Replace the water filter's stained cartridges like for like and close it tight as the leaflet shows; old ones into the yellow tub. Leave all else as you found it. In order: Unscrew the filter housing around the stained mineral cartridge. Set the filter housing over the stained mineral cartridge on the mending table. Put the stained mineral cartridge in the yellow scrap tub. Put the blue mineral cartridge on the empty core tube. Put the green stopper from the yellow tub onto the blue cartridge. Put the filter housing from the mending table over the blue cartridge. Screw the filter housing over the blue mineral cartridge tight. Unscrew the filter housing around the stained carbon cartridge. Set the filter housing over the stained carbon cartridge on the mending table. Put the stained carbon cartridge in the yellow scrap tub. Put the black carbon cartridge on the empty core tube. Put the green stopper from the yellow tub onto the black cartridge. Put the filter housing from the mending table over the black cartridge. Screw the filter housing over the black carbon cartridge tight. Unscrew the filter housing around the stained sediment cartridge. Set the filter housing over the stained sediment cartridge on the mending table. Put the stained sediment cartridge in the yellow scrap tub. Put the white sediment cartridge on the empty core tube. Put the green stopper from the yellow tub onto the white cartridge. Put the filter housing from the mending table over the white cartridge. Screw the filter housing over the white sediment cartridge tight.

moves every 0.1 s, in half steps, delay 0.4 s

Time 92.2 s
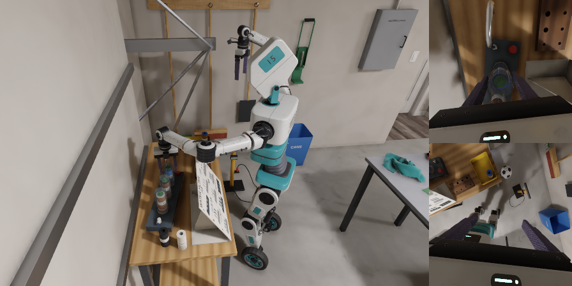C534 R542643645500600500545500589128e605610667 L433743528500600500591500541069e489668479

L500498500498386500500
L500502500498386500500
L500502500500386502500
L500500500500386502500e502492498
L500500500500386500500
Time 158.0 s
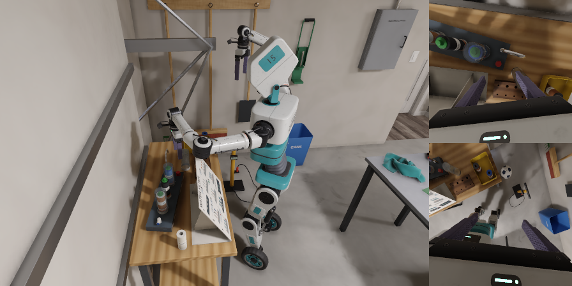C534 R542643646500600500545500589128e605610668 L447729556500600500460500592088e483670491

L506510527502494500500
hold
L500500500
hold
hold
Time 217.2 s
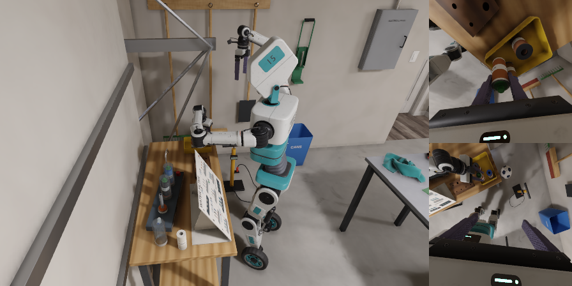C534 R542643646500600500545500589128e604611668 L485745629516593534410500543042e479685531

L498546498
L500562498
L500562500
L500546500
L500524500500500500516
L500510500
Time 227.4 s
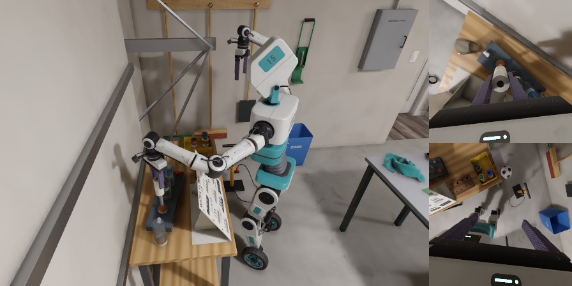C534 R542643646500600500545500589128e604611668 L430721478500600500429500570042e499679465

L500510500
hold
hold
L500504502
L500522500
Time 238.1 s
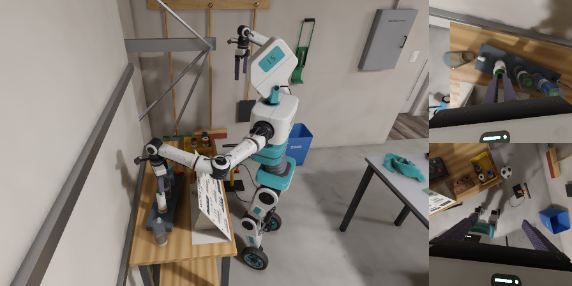C534 R542643646500600500545500589128e604611668 L432729479499600500456500590013e504676460

L500510500
L500510500
L500510500500500500520
hold
hold
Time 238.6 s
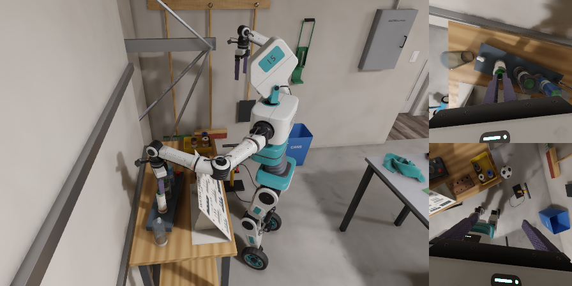C534 R542643645500600500545500589128e604611668 L432732479499600500456500590013e504677460

hold
hold
hold
L500478500
Re500500500 L500454498500496500540e493486505
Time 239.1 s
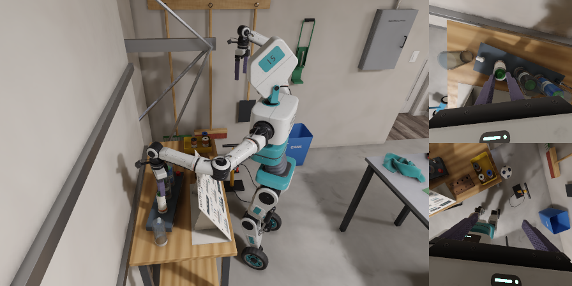C534 R542643646500600500545500589128e604611668 L432734479499600500456499590033e504677460

L500442482500486500540e495484503
L504446460500472500540e502486500
L505478432500452498540
L504514410498436498540
L506536400498430500536
L506542400500428500500
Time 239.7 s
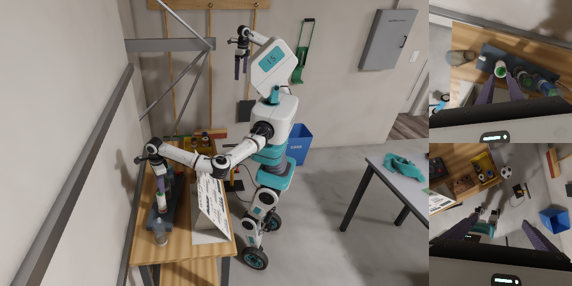C534 R542643646500600500545500589128e604611668 L432724476499600500449499586033e504674460

L506542402500430502500
L504540410498436502500
L504532430498450500500
L500522454498466500500
L499512476498484502500
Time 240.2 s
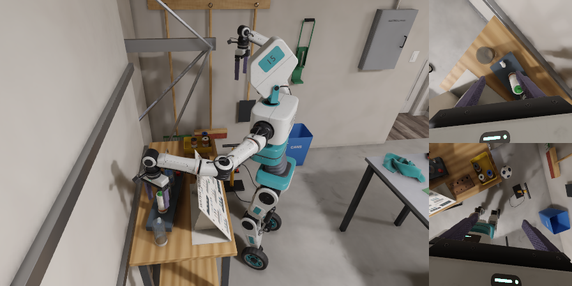C534 R542643645500600500545500589128e604611668 L433730451500600501409500540088e507675458

hold
L500500498498500500500
hold
L500500502500500500500
hold
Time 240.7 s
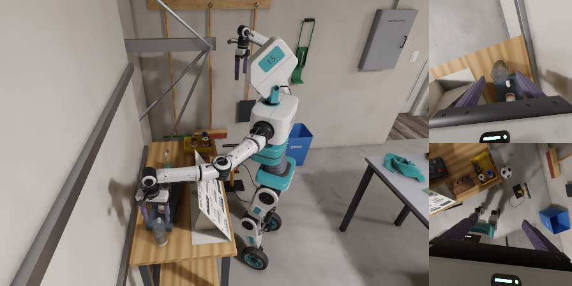C534 R542643646500600500545500589128e604611668 L434736437500600500400500507088e505676459

hold
hold
L498526500
L498554498
L500568498
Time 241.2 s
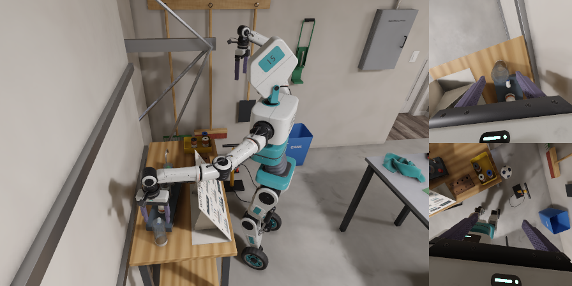C534 R542643646500600500545500589128e604611668 L434736437500600500400500507088e505676459

L500568498500500500460
L500548500500500500460
L500526500500500500460
hold
L500502500500500500476
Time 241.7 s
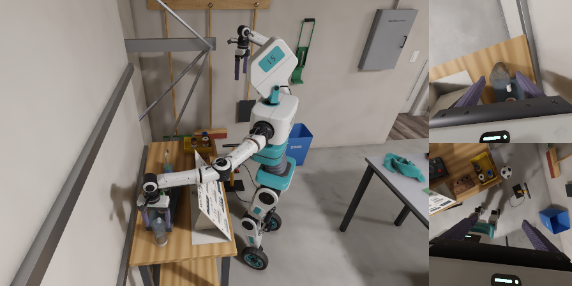C534 R542643645500600500545500589128e604611668 L433748437500600499400500507088e505679459

L500500502
hold
hold
hold
L500474500
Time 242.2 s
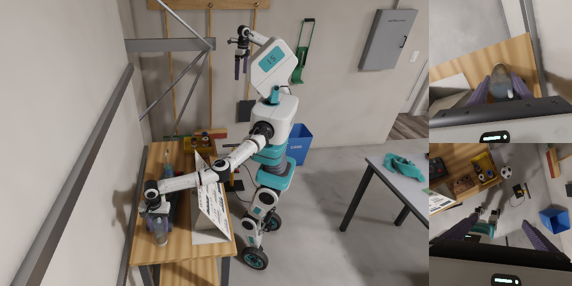C534 R542643646500600500545500589128e604611668 L434753437500600499400500507058e505680459

L500446500
L500420498
L500402502
L500396514500494500500
L498400528500484500500
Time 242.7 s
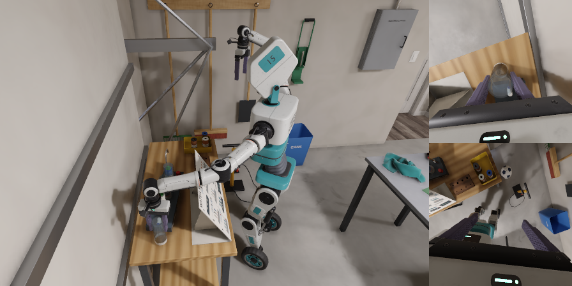C534 R542643645500600500545500589128e604611668 L433748437500600499400500507058e505679459

L495408552500470500500
L492416576500460500500
L490426589500454498500
L491436596500448498500e477482523
L490458604500444498500e481488522
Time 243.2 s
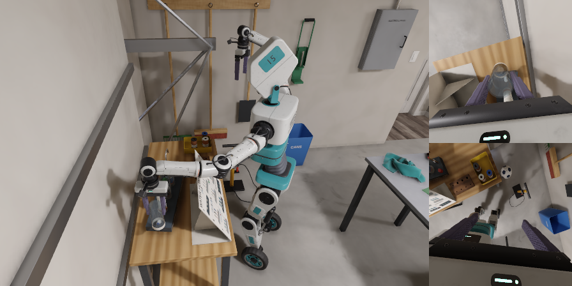C534 R542643645500600500545500589128e604611668 L433721443499600500400499494058e504673460

L489480606502444500500e481492518
L492498586502452500500
L494506560502466498500
L498508530502482498500
L499504510
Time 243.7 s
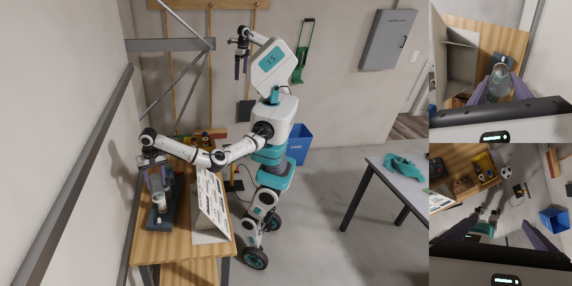C534 R542642646500600500545500589128e604611668 L431706470500600499415499448058e499670465

L500500500
hold
hold
hold
hold
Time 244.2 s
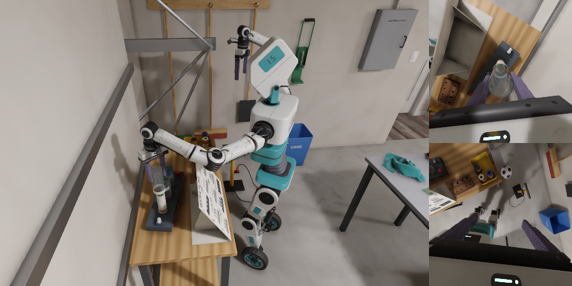C534 R542643645500600500545500589128e604611668 L430707478500600500424500435058e498670467

L500524500
L502550500
L502568500
L500576500
L500582502
L500582500
L500576500
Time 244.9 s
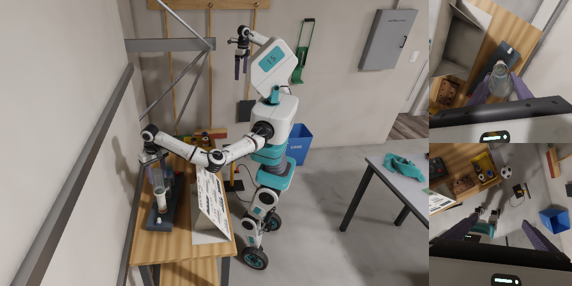C534 R542643646500600500545500589128e604611668 L430715478500600499424500435058e500673464

L500566500
L500546500
L500526500
hold
hold
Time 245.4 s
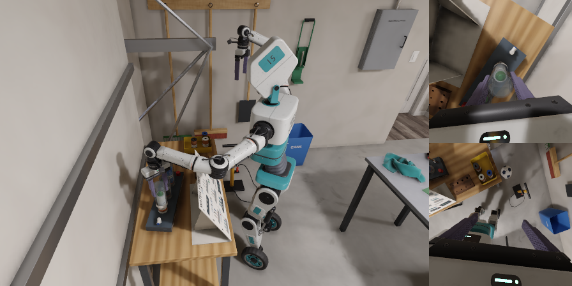C534 R542643645500600500545500589128e604611668 L430737478501600500424500435058e503678461

hold
L500508500500550500500
L500508500500598500500
L498508498502616500500
L497502504502618500500
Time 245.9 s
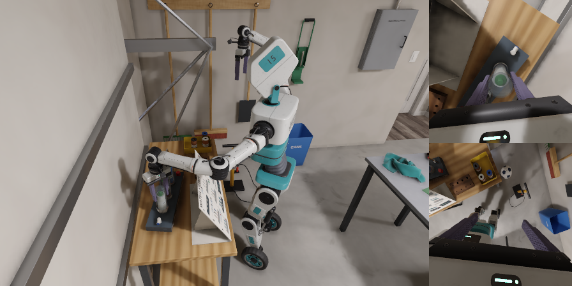C534 R542643646500600500545500589128e604611668 L430741478500600499424500435058e503678461

L499502504502616500500
L499502504502616500500
L499502504502618498500
L501502504500618498500e500494498
L501502504500618498500
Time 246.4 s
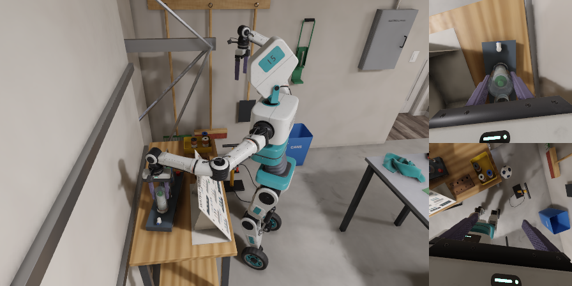C534 R542643646500600500545500589128e604611668 L430741478500600499402500520058e503679461

L502502502500616498500
L502502502500616498500
L502502502500618498500
L502502500500618498500
L502502500500616498500
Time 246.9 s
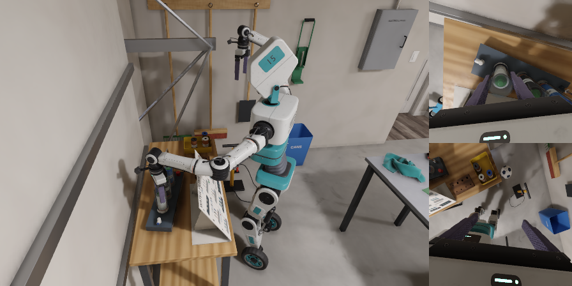C534 R542643645500600500545500589128e604611668 L430742478499600500473500596058e503678461

L502502500498616498500
L502502500498616498500
L502502498498616498500
L500502498498616500500
L500502498498616500500e498496500
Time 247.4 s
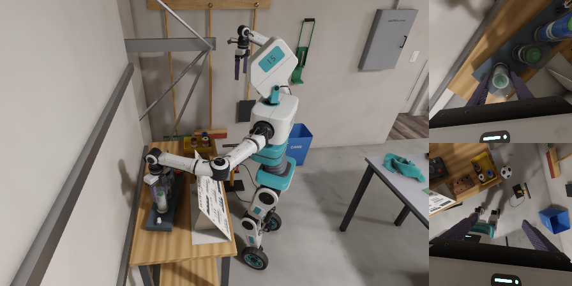C534 R542643646500600500545500589128e604611668 L430742478499600501574500567058e503678461

L500502498498614500500
L498502498498614500500
L498502498498608500510
L498502498498570500500
L498502500498530500500
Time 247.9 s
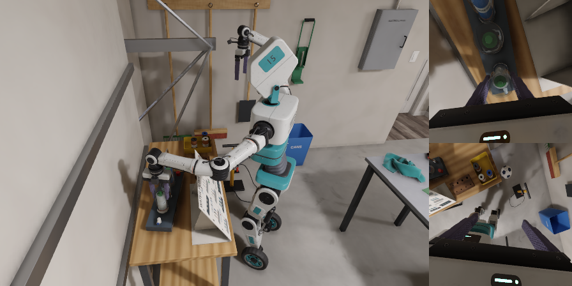C534 R542643646500600500545500589128e604611668 L430742478500600501593500464058e503678461

hold
L496502499498492500500
L498502500500450500500
L500500500500408502500
L500498500500390502500
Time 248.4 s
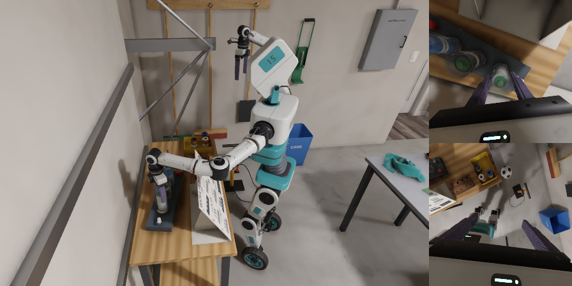C534 R542643646500600500545500589128e604611668 L430742478501600501552500415064e503678461

L500498500500386500500
L500500500500386500500e500496498
L500502500500386500500
L500500500500386500500
L500500500500386500500
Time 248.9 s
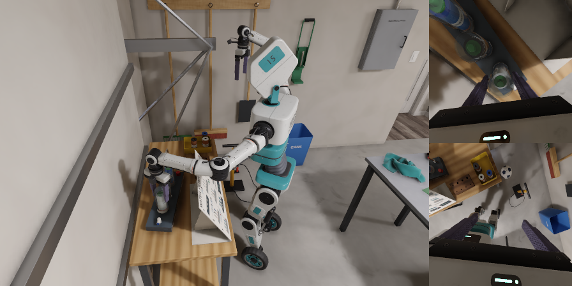C534 R542642645500600500545500589128e604611668 L430742478500600500594500467068e503679461

L500500500500386500500
L500500500500386500500
L500498500500386500500
L500500500500386500500
L500500500498386500500e500494498
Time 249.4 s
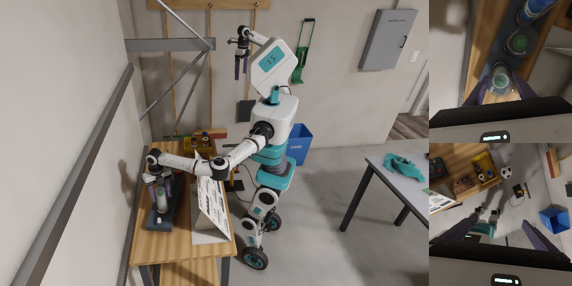C534 R542643646500600500545500589128e604611668 L430742478500600500573500568068e503679461

L500500500498386500500
L500500500500384502500
L500502500500384500500
L500500500500386500500
L500500500500386500500
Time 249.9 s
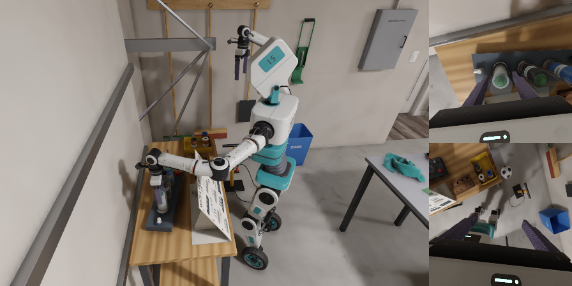C534 R542643646500600500545500589128e604611668 L430742478500600500474500597068e503678461

L500500500500386500500
L500500500500386500500
L500500500500386500500
L500500500500392500479
L500500500498424500500
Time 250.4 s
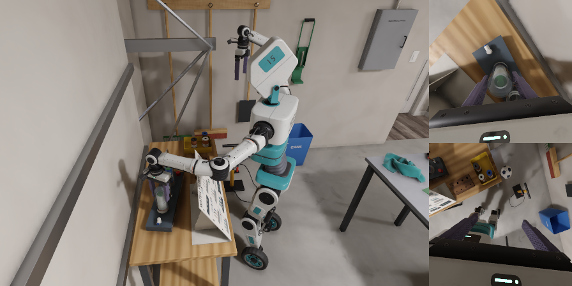C534 R542643646500600500545500589128e604611668 L430742478500600500402500521068e503679461

L500500500500460500500
L500500500500484500500
hold
hold
hold
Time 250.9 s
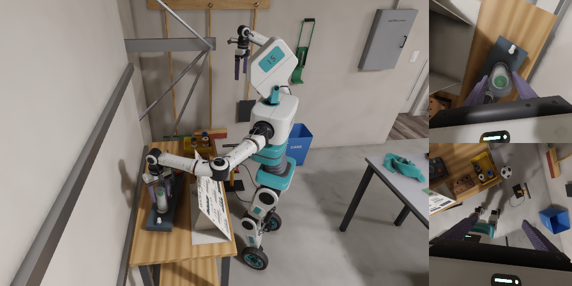C534 R542643645500600500545500589128e604611668 L430742478500600499422500438067e503679461

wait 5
L500500498500550500500
L500500498500598500500e498492498
L500500498500614500500
L500500498500616500500
L500500498500616500500
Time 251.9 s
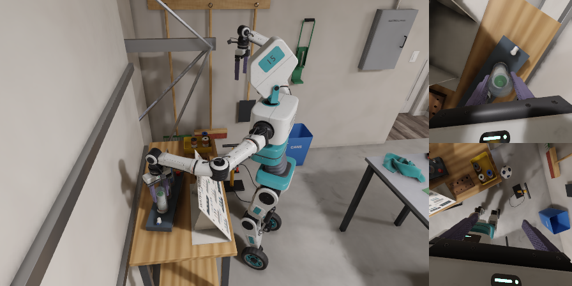C534 R542643646500600500545500589128e604611668 L430742478500600500415500447059e503679461

L500500498500616500500
L500500498500616500500
L498500498500616500500
L498500498500616500500
L498500498500614500500
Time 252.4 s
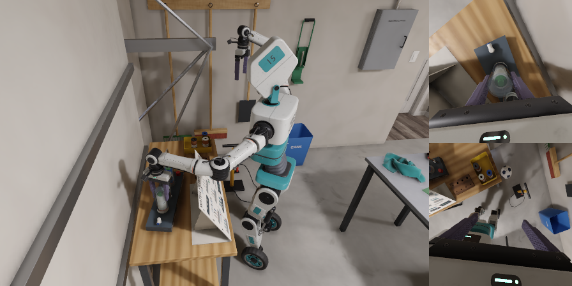C534 R542643646500600500545500589128e604611668 L430742478499600500414499551059e504678460

L498500500500614500500
L498500500500616500500
L498500500500616500500
L498500500500616500500
L498500500500616500500e498494500
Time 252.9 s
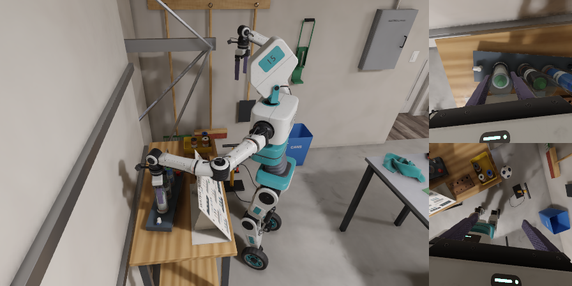C534 R542643646500600500545500589128e604611668 L430743478499600500506500600059e504679460

L498500500500616500500
L498500502500616500500
L500500502500616500500
L500500502500616500500
L500500502500616500500
